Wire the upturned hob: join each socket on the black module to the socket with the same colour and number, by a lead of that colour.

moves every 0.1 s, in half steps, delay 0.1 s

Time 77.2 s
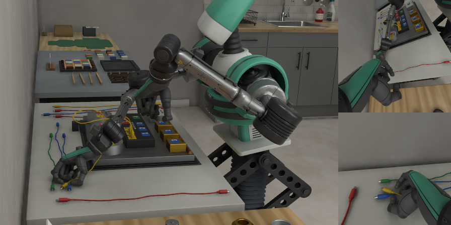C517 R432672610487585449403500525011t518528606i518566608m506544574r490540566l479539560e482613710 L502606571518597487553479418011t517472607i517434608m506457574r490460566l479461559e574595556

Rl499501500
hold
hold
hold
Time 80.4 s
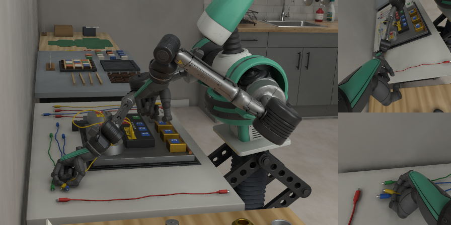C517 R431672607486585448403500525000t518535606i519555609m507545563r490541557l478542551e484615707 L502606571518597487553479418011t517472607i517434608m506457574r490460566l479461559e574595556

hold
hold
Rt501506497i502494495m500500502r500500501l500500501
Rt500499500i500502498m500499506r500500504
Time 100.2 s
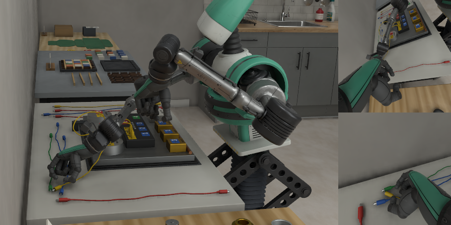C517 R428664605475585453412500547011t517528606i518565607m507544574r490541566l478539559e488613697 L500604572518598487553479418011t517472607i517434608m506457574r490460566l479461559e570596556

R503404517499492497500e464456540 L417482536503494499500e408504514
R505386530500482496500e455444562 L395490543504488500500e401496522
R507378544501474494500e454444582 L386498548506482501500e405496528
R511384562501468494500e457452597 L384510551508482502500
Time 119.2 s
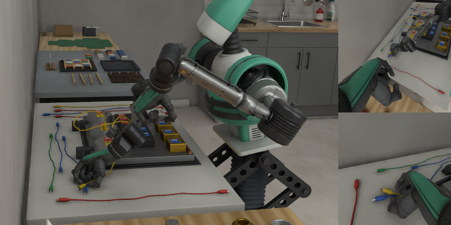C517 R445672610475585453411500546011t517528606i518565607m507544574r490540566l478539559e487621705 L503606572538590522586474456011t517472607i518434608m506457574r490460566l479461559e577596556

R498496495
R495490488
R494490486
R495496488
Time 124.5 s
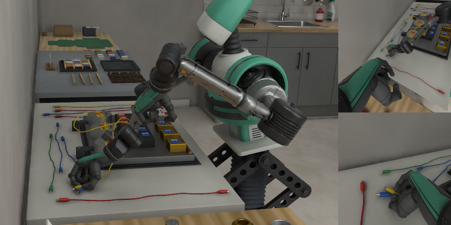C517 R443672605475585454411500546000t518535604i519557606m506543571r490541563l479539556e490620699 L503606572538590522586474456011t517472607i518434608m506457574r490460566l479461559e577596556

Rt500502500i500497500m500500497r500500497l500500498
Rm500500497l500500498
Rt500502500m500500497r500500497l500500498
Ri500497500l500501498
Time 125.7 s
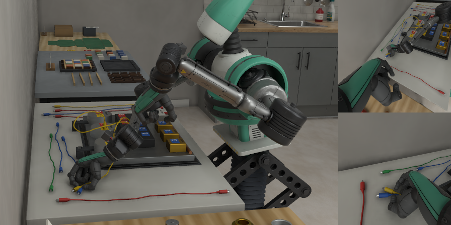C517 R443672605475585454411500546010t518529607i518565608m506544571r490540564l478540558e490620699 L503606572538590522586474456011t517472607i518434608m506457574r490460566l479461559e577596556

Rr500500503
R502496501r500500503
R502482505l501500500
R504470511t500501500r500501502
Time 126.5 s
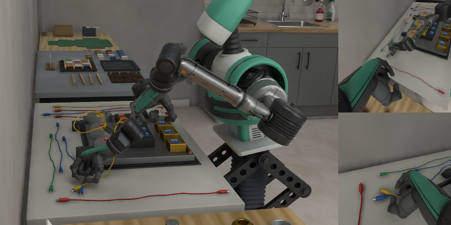C517 R445667609475585453412500547012t517528607i517566607m506544574r490540567l479539560e487620705 L503606572538590522586474456011t517472607i518434608m506457574r490460566l479461559e577596556

hold
hold
R500500500
R496502498
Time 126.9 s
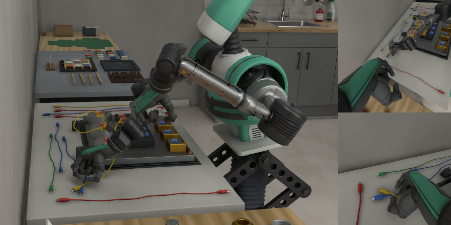C517 R445667609476585453412500547012t517528607i517566607m506544574r490540567l479539560e487620705 L503606572538590522586474456011t517472607i518434608m506457574r490460566l479461559e577596556

R496504496500502500500
R496506494
R498506495500502500500
R497506496502504501500
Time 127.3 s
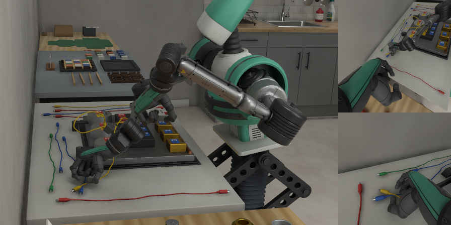C517 R444668608475585453412500548012t517528607i517566607m506544574r490540567l479539560e488620703 L503606572538590522586474456011t517472607i518434608m506457574r490460566l479461559e577596556

R497504496
R496504496500502500500
R497506496
R499508497
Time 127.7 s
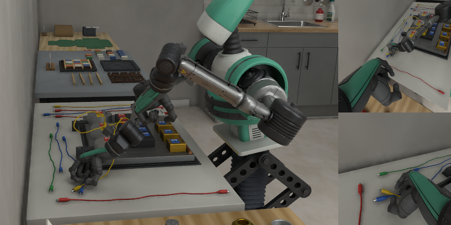C517 R443669607474585454413500549012t517528607i517566607m506544574r490540567l479539560e489620701 L503606572538590522586474456011t517472607i518434608m506457574r490460566l479461559e577596556

R500510500
R500510500
R499510502
R500510500
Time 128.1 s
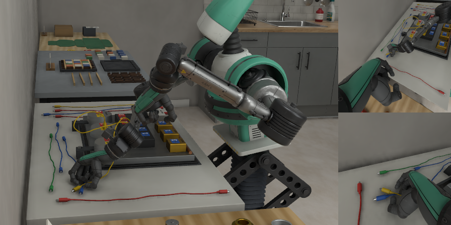C517 R443672607474585454413500549012t517528607i517566607m506544574r490540566l479539560e490621700 L503606572538590522586474456011t517472607i518434608m506457574r490460566l479461559e577596556

R500512500
R500498500
hold
hold
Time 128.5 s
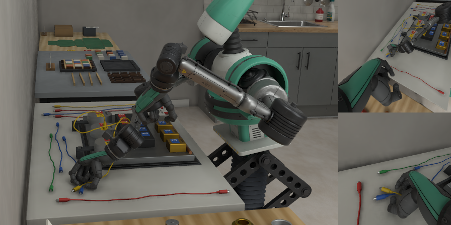C517 R443672607474585454413500549012t517528606i517566607m506544574r490540566l479539560e490621700 L503607572538590522586474456011t517472607i518434608m506457574r490460566l479461559e577596556

hold
hold
Rr499501499
hold
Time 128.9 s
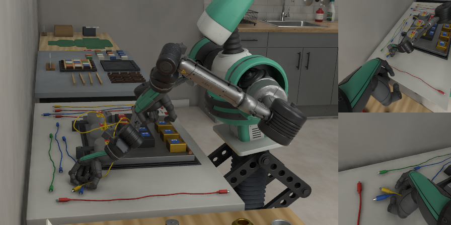C517 R443672607474585454413500549012t517528606i517566607m506544574r490540566l479539560e490621700 L503606572538590522586474456011t517472607i518434608m506457574r490460566l479461559e577596556

R496494494
R494490490
R494492486
R493498487
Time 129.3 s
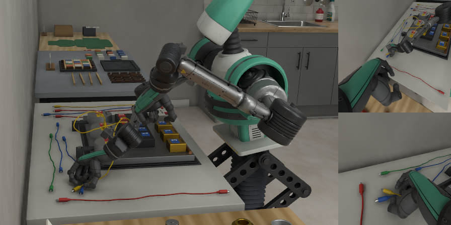C517 R442671605474585454413500549012t517528607i517566607m506544574r490541566l479539560e490620698 L503606572538590522586474456011t517472607i518434608m506457574r490460566l479461559e577596556

R493500487r501500500
R494500490
R496506494
R499510497t500504500i500496500
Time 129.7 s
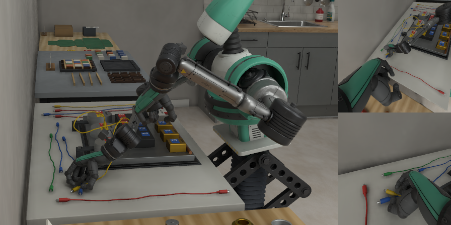C517 R441671603474585454413500549011t517528606i517566607m506544574r490541566l479539560e492620695 L503606572538590522586474456011t517472607i518434608m506457574r490460566l479461559e577596556

Rt500505500
Ri500495500
Ri500495500
Ri500495500
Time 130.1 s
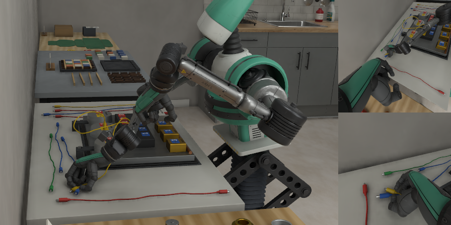C517 R441672603474585454413500549004t517533606i518561608m506544574r491540566l479539560e492620695 L503606572538590522586474456011t517472607i518434608m506457574r490460566l479461559e577596556

Rt500496500i500495500
Rt500498500i500499500
R500502500t501502499i501497499m500500499l500500499
Rt501505499i501497498m500500497r499500498l500500498
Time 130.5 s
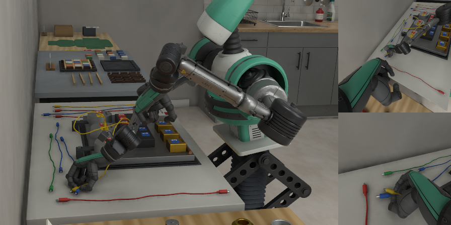C517 R441672603474585454413500549004t517532606i518558608m506544574r491540565l479539559e493620695 L503606572538590522586474456011t517472607i518434608m506457574r490460566l479461559e577596556

Rr499500497l500500497
Rt500503499i500497498m500500497r500500497
Rt500504499i500497499m500500497r500500497l500500498
Rt500504498i500496498m500500497l500501498
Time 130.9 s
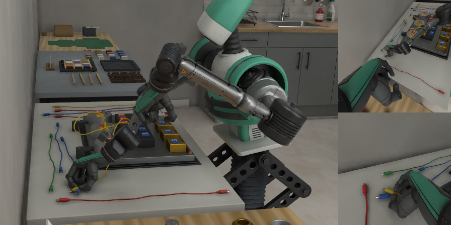C517 R441672603474585454413500549000t518535606i519556607m506544570r490540562l479539556e492620695 L503606572538590522586474456011t517472607i518434608m506457574r490460566l479461559e577596556

Rt500505498i501495498m500500497r500501497
Rt500506497i501494497m500500497l501501498
Ri501493497r500501498l500501498
Rt500507497m500501498r500501498l500501498
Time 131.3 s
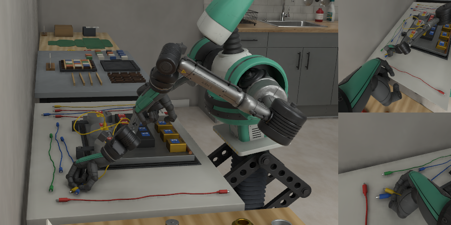C517 R441672603474585454413500549000t518535606i519556607m507544566r490541560l479541554e492620695 L503606572538590522586474456011t517472607i518434608m506457574r490460566l479461559e577596556

Rt500508497i501492496m500501498r500501498l500501498
Rm500501498r500501498
hold
Rt501509496i502491495m500500498r500501498l500500499
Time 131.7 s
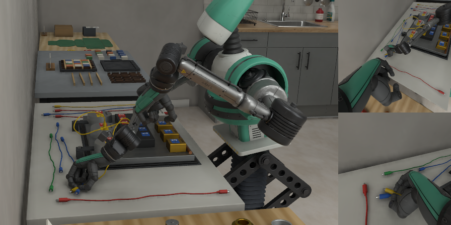C517 R441672603474585454413500549000t518535606i518556608m507545564r490542558l478542552e492620695 L503606572538590522586474456011t517472607i518434608m506457574r490460566l479461559e577596556

hold
Rt501508496m500500499
Rt500504498i501497497m500499503r500499502l501500501
Rt499497501i499505499m500499506r500498506l501498505
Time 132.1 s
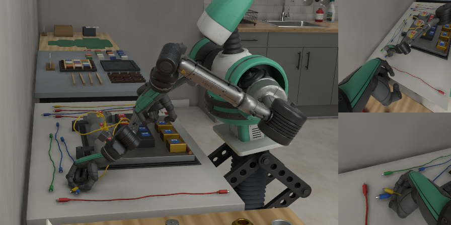C517 R441672603474585454413500549000t518535606i519556608m507545563r490543557l478542552e492620695 L503606572538590522586474456011t517472607i518434608m506457574r490460566l479461559e577596556

Rt499493501i498509500m500498509
Rt499492502i498510501m500499508
Rt499492502i499506501r500500502l500500502
Rt500495500r500500503l500500502
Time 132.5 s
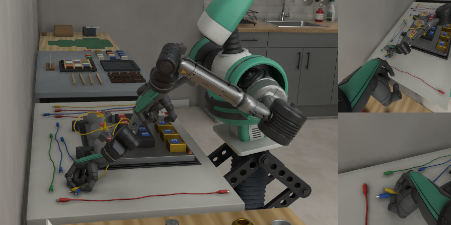C517 R441672603474585454413500549010t518529607i517566608m507543573r490541562l479540556e493620695 L503606572538590522586474456011t517472607i518434608m506457574r490460566l479461559e577596556

Rm500501501
R500498500l500500502
R497494496t500501500r499499502
R496490494t500502500i500499500r499499502
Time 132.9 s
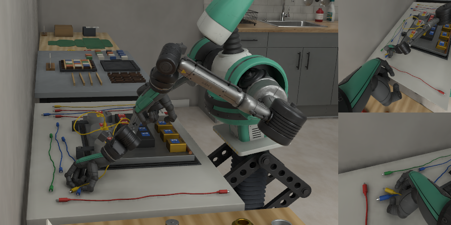C517 R441672603474585454413500549014t518526606i517566608m507544574r490541565l479540559e493620695 L503606572538590522586474456011t517472607i518434608m506457574r490460566l479461559e577596556

R496492491r500499502l500499501
R496500491r500500501
R496508494t500501500
R499512497r500500499
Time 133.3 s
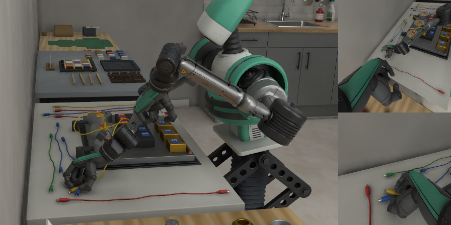C517 R440671601474585454413500549011t518528606i517565608m507544574r490540567l478539560e494619693 L503606572538590522586474456011t517472607i518434608m506457574r490460566l479461559e577596556

R500510500
hold
hold
Rt500504500i501496500
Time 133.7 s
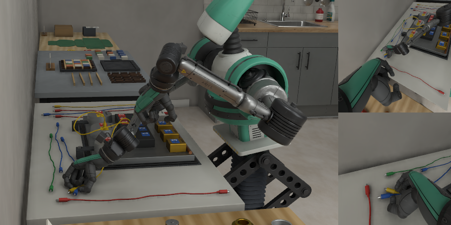C517 R440672601474585454413500549011t518528606i518565608m507544574r490540566l478539560e494619692 L503606573538590522586474456011t517472607i518434608m506457574r490460566l479461559e577596556

Rt500505500i501495500
hold
Ri500495500
Rt499500499i500498499
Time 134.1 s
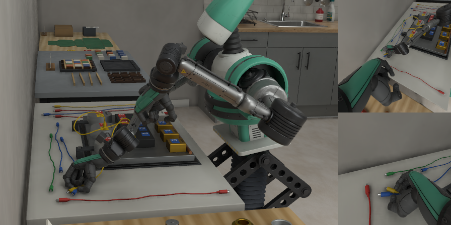C517 R440672601474585454413500549005t518532606i518561608m507544574r490540566l478539560e494619692 L503606573538590522586474456011t517472607i518434608m506457574r490460566l479461559e577596556

Rt500504498i501495498m500500497r500501498l501501498
Rt500508496i501491495r500500497
Ri501492496m500500497r500500497l501501497
Ri502492496m500500497r500500497l501500497
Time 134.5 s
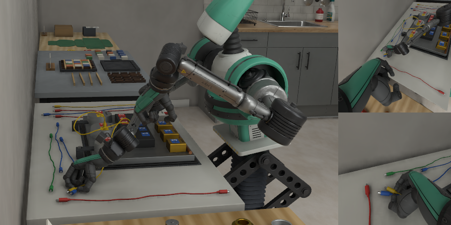C517 R440672601474585454413500549000t518535604i519558606m507544571r490540563l479540558e494619692 L503606572538590522586474456011t517472607i518434608m506457574r490460566l479461559e577596556

Rt501506498i501493497m500500497r500500497
Rm500500497l500500498
Rm500500497r500500497l500500498
Rt500506498i501495498m500500497l500500498
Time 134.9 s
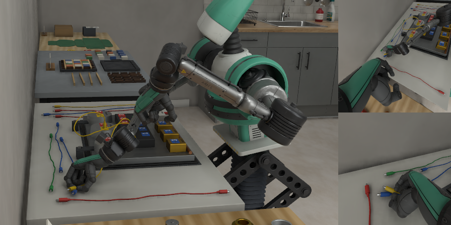C517 R440672601474585454413500549000t519537604i519554605m507544567r490540561l479540555e494619693 L503606572538590522586474456011t517472607i518434608m506457574r490460566l479461559e577596556

Rm500500497r500501497l500501498
Ri501494498m500500497l500501498
Rt500506498r500501498l500501498
Rm500501498r500501498l500501498
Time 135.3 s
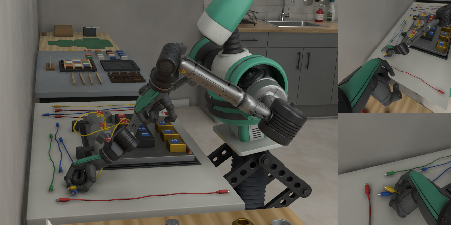C517 R440672601474585454413500549000t518538604i519554606m507544564r490541558l478541552e494619693 L503606572538590522586474456011t517472607i518434608m506457574r490460566l479461559e577596556

Ri501494498
R500502500
Rt500501500i500499500m500500503r500499502l500499501
Rt499495502i499507501m500498507r500499504l501499503
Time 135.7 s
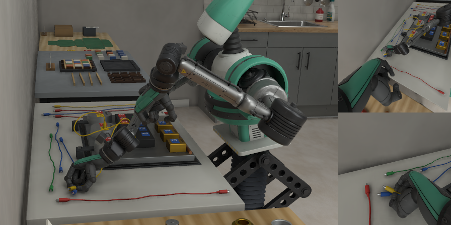C517 R440672601474585454413500549000t518538604i519554607m507545563r490541557l478541551e494619693 L503606572538590522586474456011t517472607i518434608m506457574r490460566l479461559e577596556

Rt499491502i499511501m499499507r500499508l501498507
Rt499490503i499511501
Rt499490503i499509501m500500502r500500505
Rt499493502i499506501m500500505r500500504l500500502
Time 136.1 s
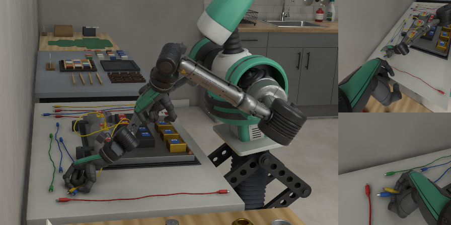C517 R440672601474585454413500549010t518529606i518566607m506544570r490540564l479539558e494619692 L503606572538590522586474456011t517472607i518434608m506457574r490460566l479461559e577596556

Rm500500504r500500504l500500502
R501498503t499496501i499503500
R504484506499502502500t499502499i500497499r500501500
R505472512t500508497i501492497m500500497r500500497l500500497
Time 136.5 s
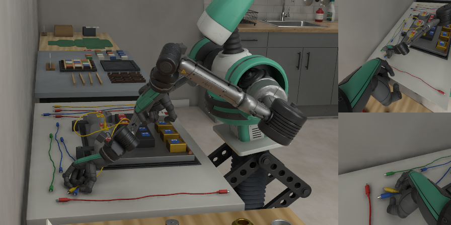C517 R440671601474585454413500550016t517525607i517569608m506543574r490540567l479539560e494619693 L503607572538590522586474456011t517472607i518434608m506457574r490460566l479461559e577596556

R511474519t501511496i502490496l501500497
R513484522498500499500t500498501i500501501m500500499r499500500l501500499
R509494513t500496502i499504503m500500502r500500501l500500502
R503498504i499504503l500500502
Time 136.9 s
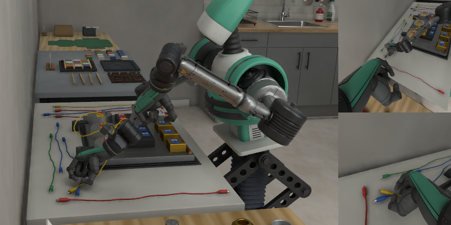C517 R442667605473584454413500550009t517529606i518565607m506543572r490540565l479539558e490620699 L503606573538590522586474456011t517472607i518434608m506457574r490460566l479461559e577596556

Rm500500502r500500501
hold
hold
hold
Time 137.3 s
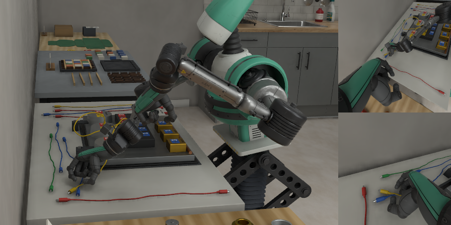C517 R442667605473584454413500550011t517528607i517566608m506543574r490540566l479539559e490620699 L503606572538590522586474456011t517472607i518434608m506457574r490460566l479461559e577596556

R494498495500496500500
R488496487500494500500
R487496487500492500500e500486491
R488500487502492501500e499488493
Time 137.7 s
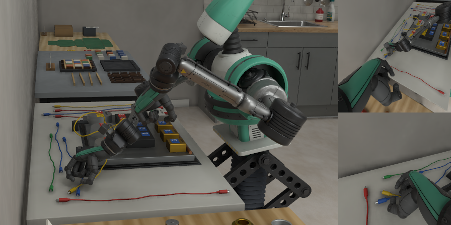C517 R440667603475585453412500547011t517528607i517566608m506543574r490540566l479539559e490618697 L503606572538590522586474456011t517472607i518434608m506457574r490460566l479461559e577596556

R492500494502494501500e500494496
hold
hold
R502500501
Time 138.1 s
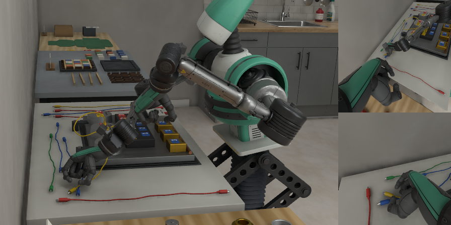C517 R439667602476585453410499544011t517528607i517566608m506543574r490540566l479539559e490618697 L503606572538590522586474456011t517472607i518434608m506457574r490460566l479461559e577596556

hold
R503502504
R504506504498502499500
R505508507
R505506507
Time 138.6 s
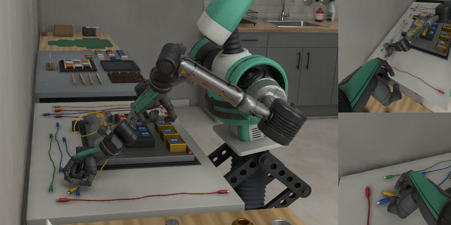C517 R440668603476585452411500545011t517528607i517566608m506543574r490540566l479539559e490619698 L503606572538590522586474456011t517472607i518434608m506457574r490460566l479461559e577596556

R504506506
R504508506
R503510504
R501510503
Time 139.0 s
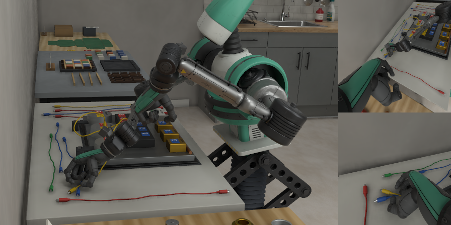C517 R441670604476585452411500545011t517528607i517566608m506543574r490540566l479539559e490620699 L503606572538590522586474456011t517472607i518434608m506457574r490460566l479461559e577596556

R502510501
R500510500
R500510500
R500510500
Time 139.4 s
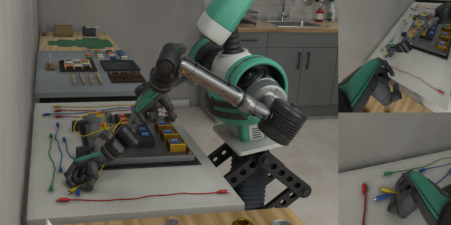C517 R441672604476585452411500545011t517528607i517566608m506543574r490540566l479539559e490621699 L503606572538590522586474456011t517472607i518434608m506457574r490460566l479461559e577596556

R500500500
hold
hold
hold
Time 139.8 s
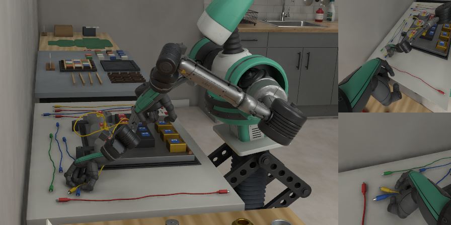C517 R441672604476585453411500545011t518528606i518566608m506543574r490540566l479539559e491621699 L503607572538590522586474456011t517472607i518434608m506457574r490460566l479461559e577596556

hold
Rr500501500
hold
R499496497
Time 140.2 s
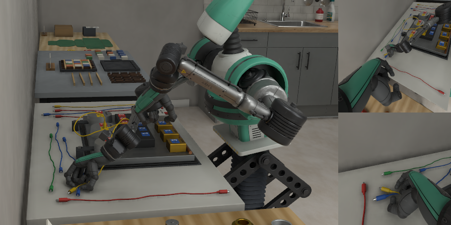C517 R441672604476585453411500545011t518528606i518566608m506543574r490540566l479539559e491621699 L503606572538590522586474456011t517472607i518434608m506457574r490460566l479461559e577596556

R496492491
R493492487
R493494487
R495498488
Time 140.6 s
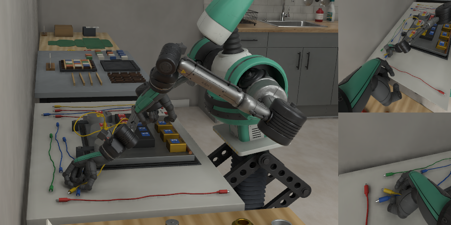C517 R440671602476585453411500545011t518528606i518566608m506543574r490541566l479539559e492620696 L503606572538590522586474456011t517472607i518434608m506457574r490460566l479461559e577596556

R496498487
R496502491
R497508496t500501500i500499500
R498510499t500505500i501495500
